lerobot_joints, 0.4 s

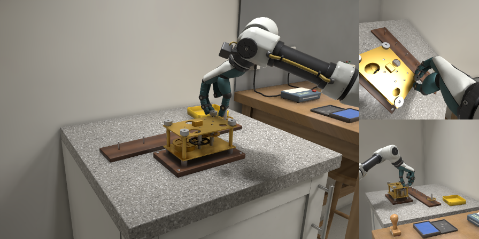R joints 14 37 98 26 -75 20, 500 -447 977, 0 1 -100, 96 -26 -1, 22, tips 13 29 124, 25 66 126, 6 64 125, -10 42 56, -22 42 51. Torso joints 440. Base. Camera 198 306 1227, 45 -83 -32, -88 -48 0
{"j1.pos": 13.7, "j2.pos": 36.5, "j3.pos": 98.1, "j4.pos": 25.6, "j5.pos": -75.3, "j6.pos": 19.8, "grip.pos": 23, "thumb_x.pos": 13.5, "thumb_y.pos": 28.8, "thumb_z.pos": 124.3, "index_x.pos": 24.5, "index_y.pos": 66.4, "index_z.pos": 125.6, "middle_x.pos": 6.3, "middle_y.pos": 64.4, "middle_z.pos": 125.3, "ring_x.pos": -9.8, "ring_y.pos": 42.3, "ring_z.pos": 56.4, "little_x.pos": -22.1, "little_y.pos": 41.8, "little_z.pos": 50.9, "t1.pos": 439.7, "forward.pos": 0.0, "left.pos": 0.0, "turn_left.pos": 0.0}

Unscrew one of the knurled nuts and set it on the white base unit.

{"j1.pos": 25.8, "j2.pos": 17.5, "j3.pos": 84.8, "j4.pos": -17.4, "j5.pos": -95.2, "j6.pos": 61.6, "grip.pos": 23, "thumb_x.pos": 14.6, "thumb_y.pos": 28.6, "thumb_z.pos": 124.3, "index_x.pos": 23.5, "index_y.pos": 65.4, "index_z.pos": 125.7, "middle_x.pos": 6.3, "middle_y.pos": 65.2, "middle_z.pos": 125.3, "ring_x.pos": -9.7, "ring_y.pos": 40.2, "ring_z.pos": 64.1, "little_x.pos": -21.2, "little_y.pos": 39.0, "little_z.pos": 56.8, "t1.pos": 439.7, "forward.pos": 0.0, "left.pos": -0.1, "turn_left.pos": 0.0}
